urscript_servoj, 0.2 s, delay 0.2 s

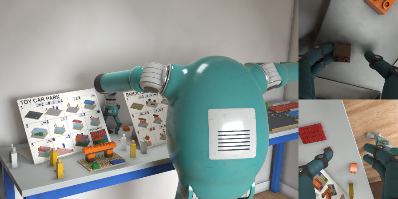R joints 72 78 -58 124 87 -86 -123, 394 -259 155, 0 0 -100, -100 -9 0, 57, tips 0 -38 146, 12 37 147, -12 37 146. L joints 75 55 -69 56 -94 73 -115, 587 369 19, 0 0 -100, -67 -74 0, 58, tips 0 40 145, 12 -36 146, -12 -35 146. Torso joints 454. Base. Camera -1424 527 714, 95 -18 -25, -17 -98 3
servoj([1.2584, 1.3640, -1.0119, 2.1573, 1.5145, -1.4986, -2.1491]) # right
rq_move(139) # right
set_thumb([0.000, -0.038, 0.146]) # right
set_index([0.012, 0.037, 0.147]) # right
set_middle([-0.012, 0.037, 0.146]) # right
servoj([1.3092, 0.9522, -1.2120, 0.9761, -1.6447, 1.2744, -2.0090]) # left
rq_move(137) # left
set_thumb([0.000, 0.040, 0.145]) # left
set_index([0.012, -0.036, 0.146]) # left
set_middle([-0.012, -0.035, 0.146]) # left
set_torso([0.454])
set_base([0.000, 0.000, 0.0000])

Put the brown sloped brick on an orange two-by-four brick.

rq_move(140) # right
set_index([0.012, 0.036, 0.147]) # right
rq_move(166) # left
set_thumb([0.000, 0.032, 0.145]) # left
set_index([0.012, -0.028, 0.146]) # left
set_middle([-0.012, -0.028, 0.146]) # left
